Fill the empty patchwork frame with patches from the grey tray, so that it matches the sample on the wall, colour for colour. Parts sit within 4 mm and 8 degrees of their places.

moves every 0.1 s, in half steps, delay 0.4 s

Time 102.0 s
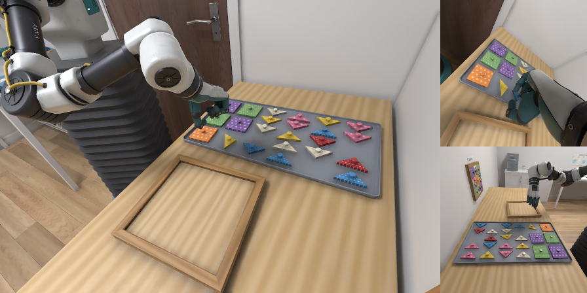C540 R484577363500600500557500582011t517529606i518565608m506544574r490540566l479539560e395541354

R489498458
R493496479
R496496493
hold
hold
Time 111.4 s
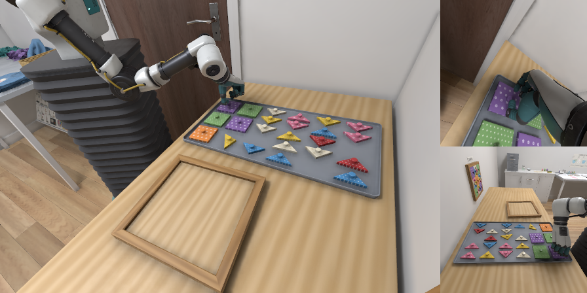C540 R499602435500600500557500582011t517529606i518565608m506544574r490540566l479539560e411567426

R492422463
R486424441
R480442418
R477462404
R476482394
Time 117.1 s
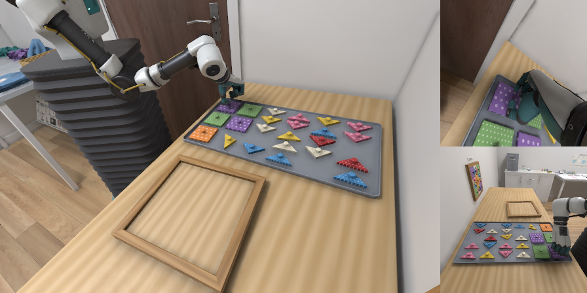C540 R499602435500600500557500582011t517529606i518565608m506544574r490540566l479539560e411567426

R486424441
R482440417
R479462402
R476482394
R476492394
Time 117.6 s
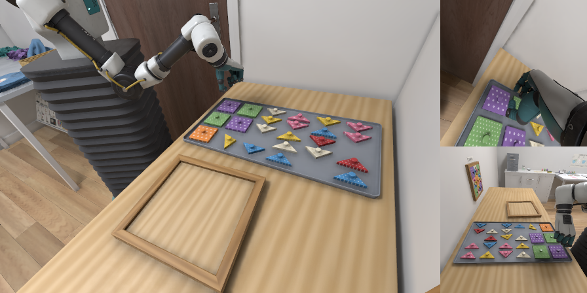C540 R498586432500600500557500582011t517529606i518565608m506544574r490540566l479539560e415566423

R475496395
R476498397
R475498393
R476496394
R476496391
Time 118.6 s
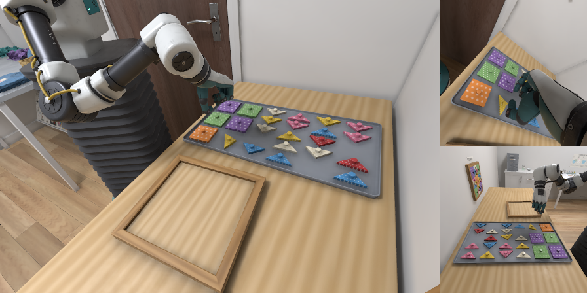C540 R488577380500600500557500582011t517529606i518565608m506544574r490540566l479539560e400551365

R479498405
R482496419
R484496439
R489496458
R493496479
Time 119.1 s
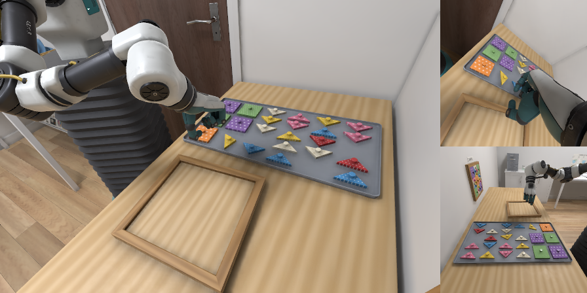C540 R482577352500600500557500582011t517529606i518565608m506544574r490540566l479539560e394535350

R497496494
hold
hold
R504498530
R510498561
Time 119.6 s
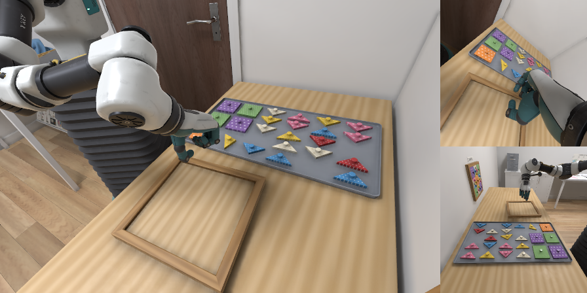C540 R479577338500600500557500582011t517529606i518565608m506544574r490540566l479539560e395531348

R516498589
R518498598
R520502607
R521502609
R523504610
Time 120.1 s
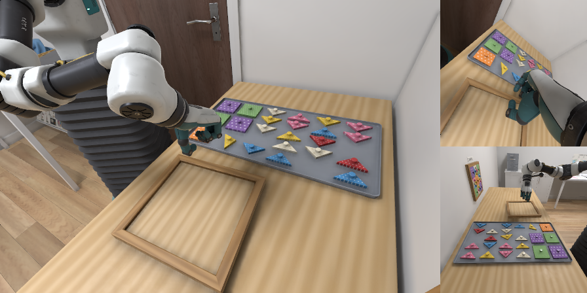C540 R480577345500600500557500582011t517529606i518565608m506544574r490540566l479539560e394532348

R521506609
R521508609
R521510609
R521512606
R520514607
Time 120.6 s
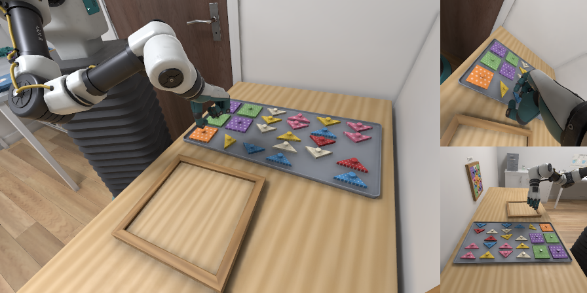C540 R486579371500600500557500582011t517529606i518565608m506544574r490540566l479539560e397544357

R518518606
R520520605
R518524603
R518528603
R518534600
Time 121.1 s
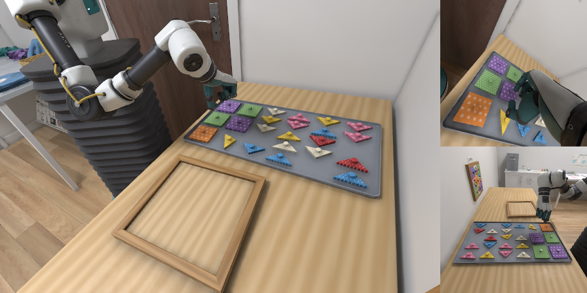C540 R492583398500600500557500582011t517529606i518565608m506544574r490540566l479539560e405560381

R520540596
R514546582
R510546564
R506544540
R503536520
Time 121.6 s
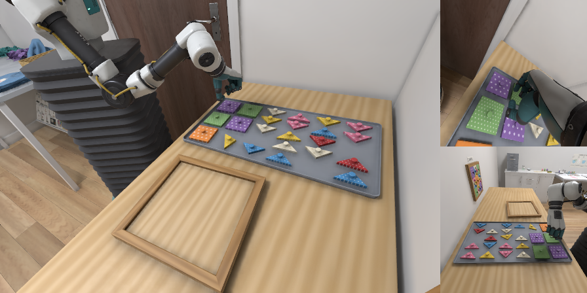C540 R497591424500600500557500582011t517529606i518565608m506544574r490540566l479539560e412567411

R499520507
hold
hold
hold
R500494503
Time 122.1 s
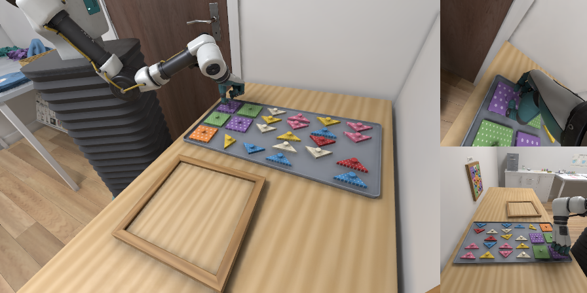C540 R499602435500600500557500582011t517529606i518565608m506544574r490540566l479539560e412567425

R500488503
R499466501
R497444500
R499428496
R496424487
R492422463
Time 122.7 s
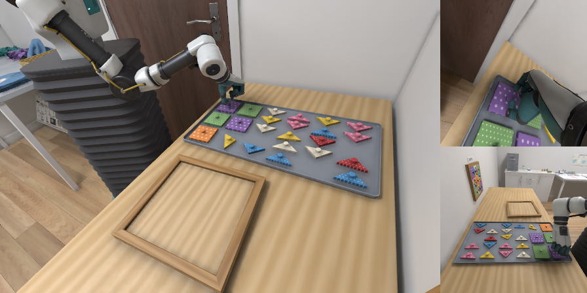C540 R499601435500600500557500582011t517529606i518565608m506544574r490540566l479539560e411567426

R486424441
R482442417
R477464404
R475482395
R476492394
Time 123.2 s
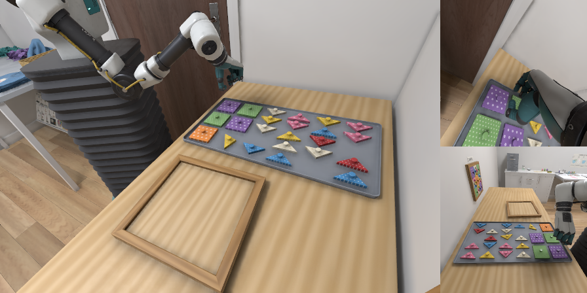C540 R498583430500600500557500582011t517529606i518565608m506544574r490540566l479539560e415566423

R476496394
R476498391
R475496393
R475496393
R476498394
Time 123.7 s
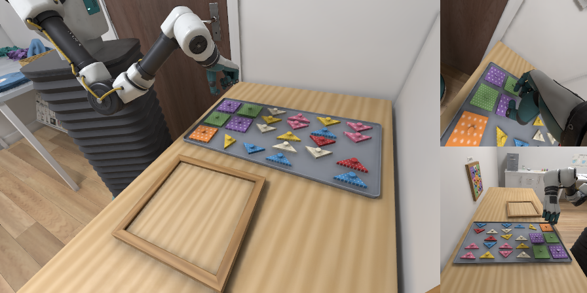C540 R493577405500600500557500582011t517529606i518565608m506544574r490540566l479539560e411563394

R476498391
R476496394
R476496394
R476496394
R477496395
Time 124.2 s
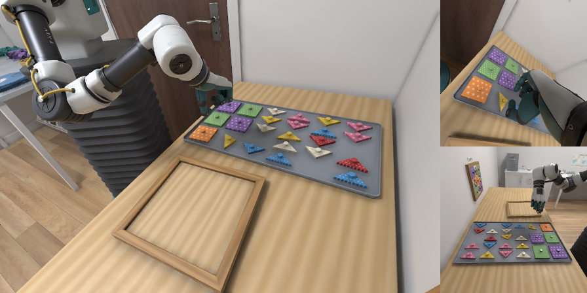C540 R487577377500600500557500582011t517529606i518565608m506544574r490540566l479539560e400551365

R479496405
R480496418
R483496438
R489496458
R493498479
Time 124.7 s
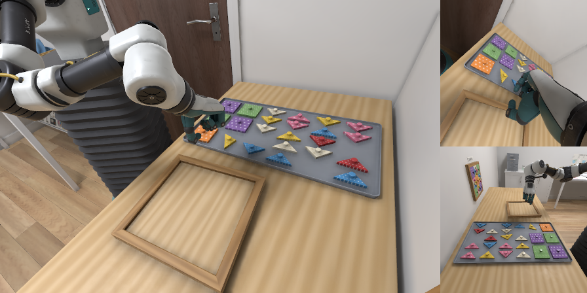C540 R482577350500600500557500582011t517529606i518565608m506544574r490540566l479539560e394536350

hold
hold
hold
R504496530
R511496559
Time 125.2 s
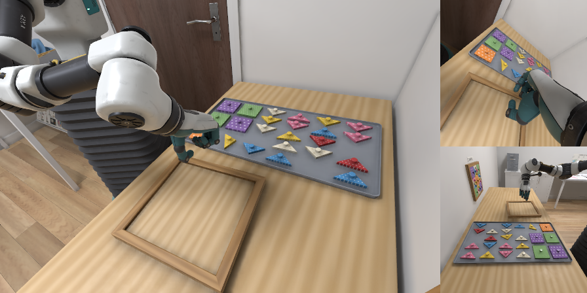C540 R479577337500600500557500582011t517529606i518565608m506544574r490540566l479539560e395531348

R517498588
R518500600
R520502607
R520502607
R523504607
R521506609
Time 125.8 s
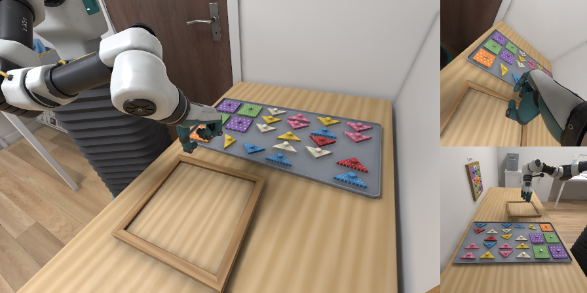C540 R481577347500600500557500582011t517529606i518565608m506544574r490540566l479539560e394534349

R521508609
R520510607
R520512607
R521514606
R520518607
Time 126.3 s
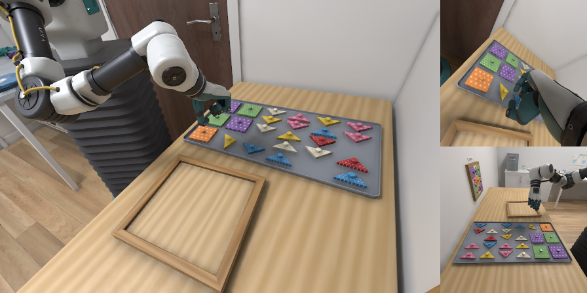C540 R487579374500600500557500582011t517529606i518565608m506544574r490540566l479539560e398548361

R521520606
R520522605
R520528605
R518534600
R518540595
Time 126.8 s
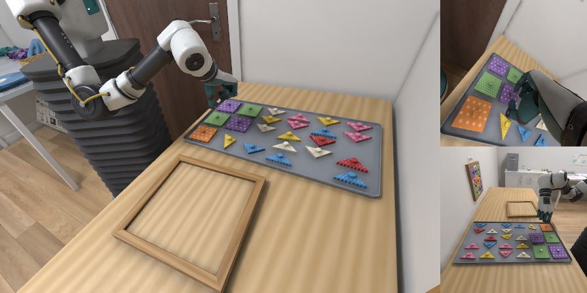C540 R492583401500600500557500582011t517529606i518565608m506544574r490540566l479539560e407563387

R514546579
R510546561
R506544540
R501536521
R500520508
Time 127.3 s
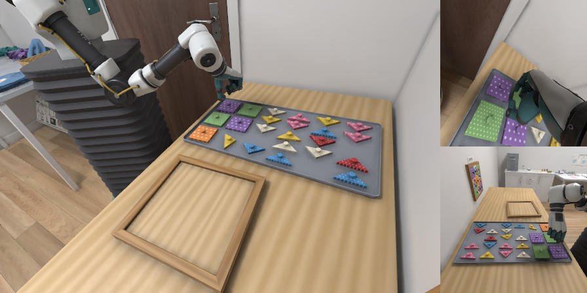C540 R498592426500600500557500582011t517529606i518565608m506544574r490540566l479539560e412567417

hold
hold
hold
R497494503
R497488503
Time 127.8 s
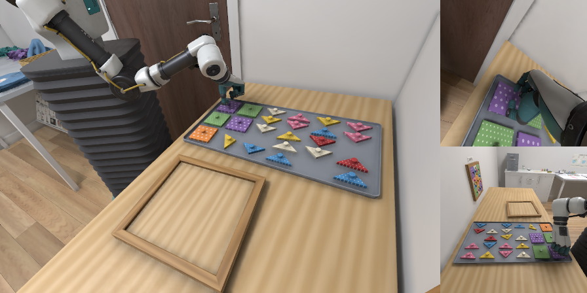C540 R499602435500600500557500582011t517529606i518565608m506544574r490540566l479539560e411567426

R499466501
R499442499
R497428494
R494426486
R492422466
R487422442
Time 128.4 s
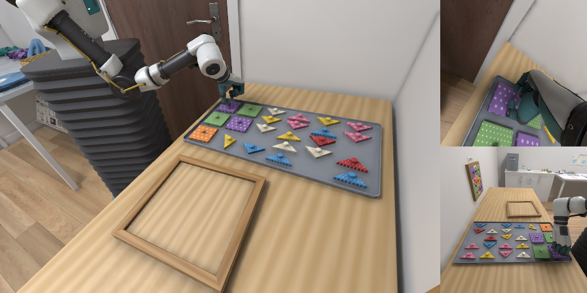C540 R499600435500600500557500582011t517529606i518565608m506544574r490540566l479539560e412567426

R480440418
R479462402
R476484397
R476492394
R475496393
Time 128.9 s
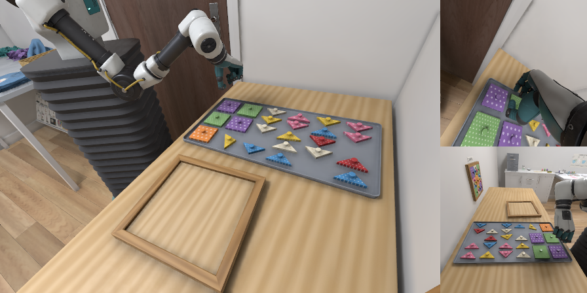C540 R498582429500600500557500582011t517529606i518565608m506544574r490540566l479539560e416565419

R476496391
R475498393
R475498393
R476498394
R477496393
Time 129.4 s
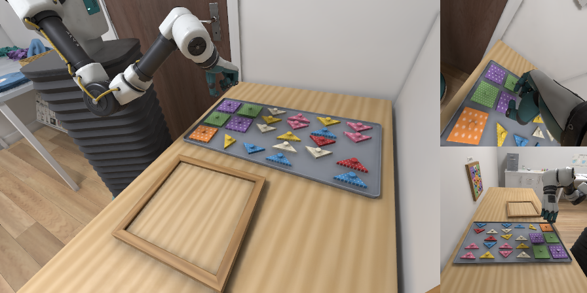C540 R492577402500600500557500582011t517529606i518565608m506544574r490540566l479539560e410562388

R476496394
R476496391
R475496393
R476496397
R477496404
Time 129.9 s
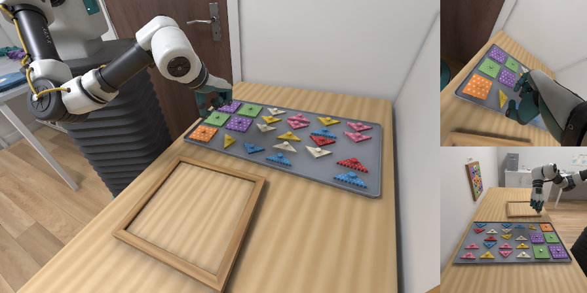C540 R487577375500600500557500582011t517529606i518565608m506544574r490540566l479539560e399548361

R482496419
R486496438
R489498458
R493496479
hold
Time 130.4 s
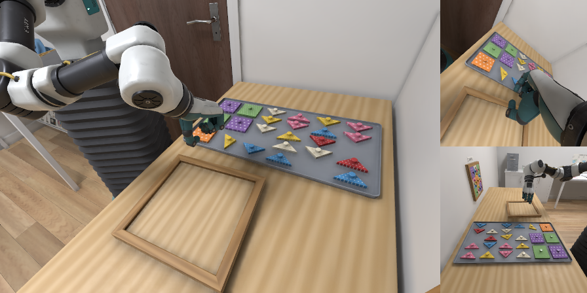C540 R481577348500600500557500582011t517529606i518565608m506544574r490540566l479539560e394534349

hold
hold
R504498530
R511498559
R516500589
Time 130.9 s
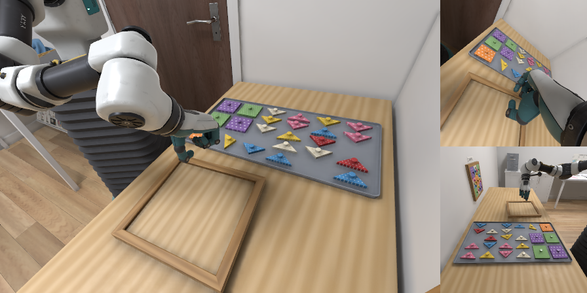C540 R479577337500600500557500582011t517529606i518565608m506544574r490540566l479539560e395531348

R518498600
R518502606
R521502609
R521504609
R521506609
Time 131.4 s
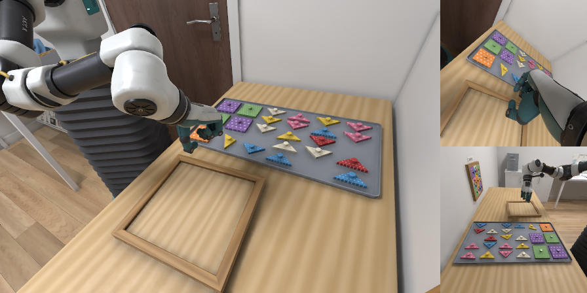C540 R481577347500600500557500582011t517529606i518565608m506544574r490540566l479539560e394534349

R521508609
R521510609
R520512607
R521514606
R520518607
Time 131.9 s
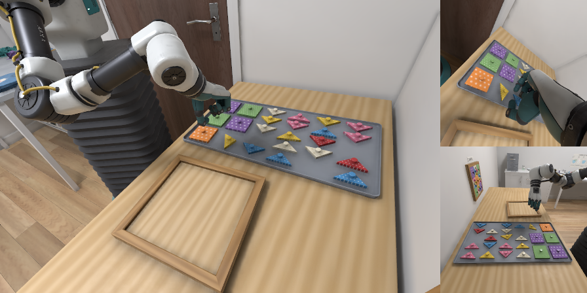C540 R486579374500600500557500582011t517529606i518565608m506544574r490540566l479539560e398548361

R520520607
R518524603
R518528603
R520534599
R518540595
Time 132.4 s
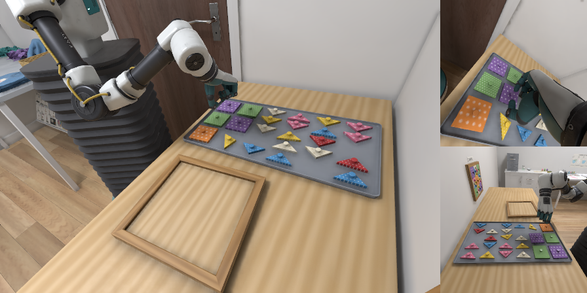C540 R492583401500600500557500582011t517529606i518565608m506544574r490540566l479539560e407563387

R514546582
R510546564
R506544540
R501536521
R499520507
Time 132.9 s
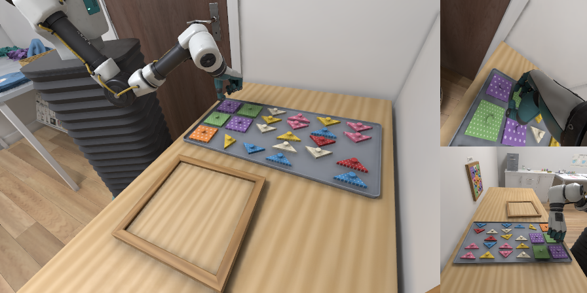C540 R497592426500600500557500582011t517529606i518565608m506544574r490540566l479539560e412567417

hold
hold
hold
R499492501
R499486501
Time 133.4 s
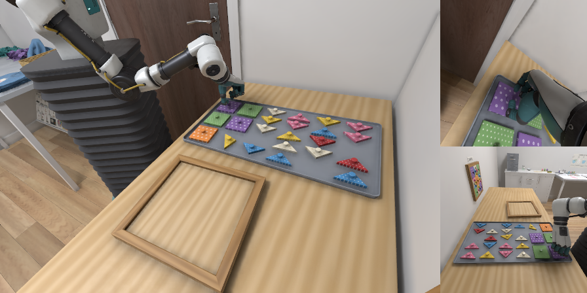C540 R499602435500600500557500582011t517529606i518565608m506544574r490540566l479539560e411567426

R499466501
R499444501
R499428496
R496424487
R492422463
R486424441
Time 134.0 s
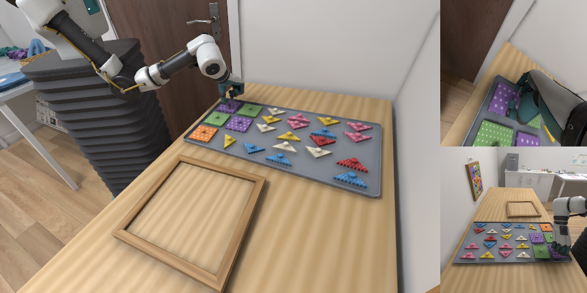C540 R499600435500600500557500582011t517529606i518565608m506544574r490540566l479539560e412567426

R482442417
R477462404
R475482395
R475492393
R476498394
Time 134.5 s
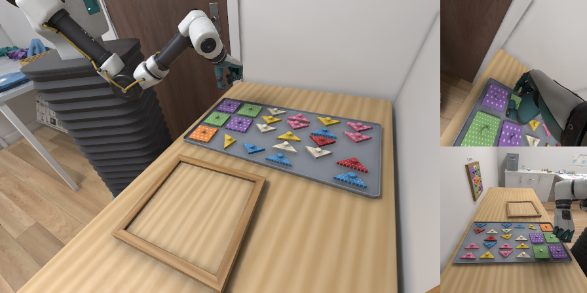C540 R498582428500600500557500582011t517529606i518565608m506544574r490540566l479539560e415565419

R477496395
R476496394
R475496393
R476498394
R477498393
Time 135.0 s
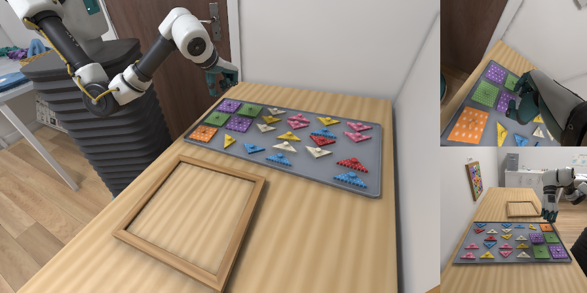C540 R492577402500600500557500582011t517529606i518565608m506544574r490540566l479539560e409562387

R476498391
R475496393
R475496393
R476496397
R479496405
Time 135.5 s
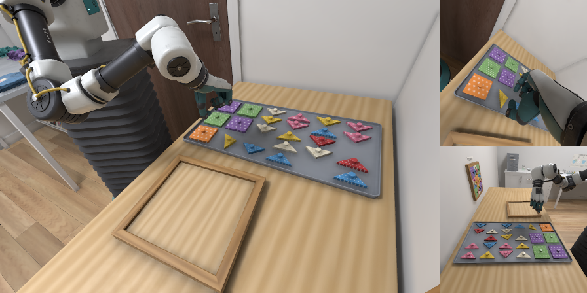C540 R487577374500600500557500582011t517529606i518565608m506544574r490540566l479539560e399547361

R483496421
R486496441
R489496458
R492496477
hold
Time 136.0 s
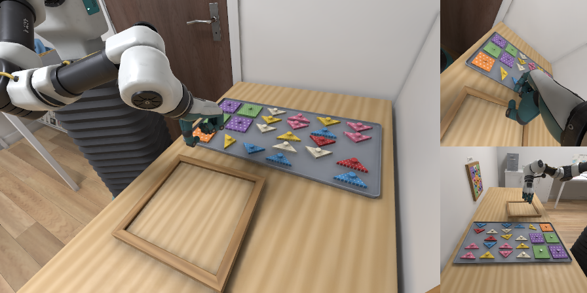C540 R481577348500600500557500582011t517529606i518565608m506544574r490540566l479539560e394533349

hold
hold
R504498530
R511498559
R517498588
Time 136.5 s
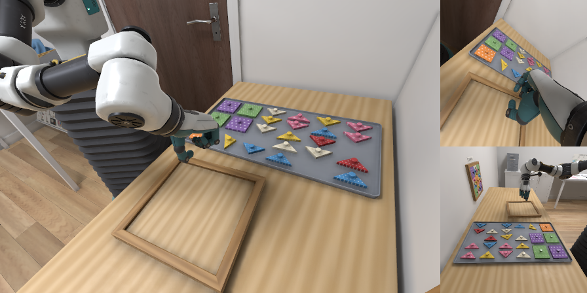C540 R479577337500600500557500582011t517529606i518565608m506544574r490540566l479539560e395531348

R518498598
R520502607
R520502610
R520504607
R521506609
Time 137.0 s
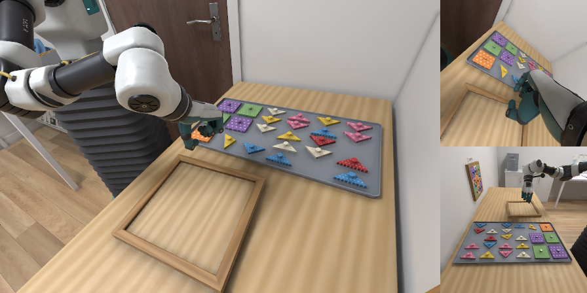C540 R481577350500600500557500582011t517529606i518565608m506544574r490540566l479539560e394534349

R523508610
R521510609
R521512606
R521514606
R520518607
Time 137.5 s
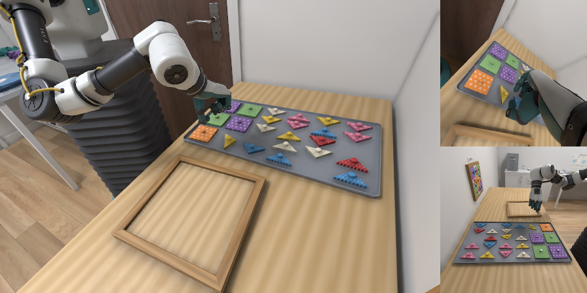C540 R487579377500600500557500582011t517529606i518565608m506544574r490540566l479539560e398548361

R518520606
R520524607
R520528605
R520534599
R518540595
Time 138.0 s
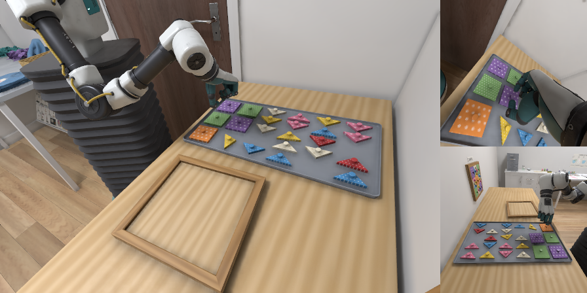C540 R493584403500600500557500582011t517529606i518565608m506544574r490540566l479539560e407562387

R514546582
R510546564
R506544540
R501536521
R499520507
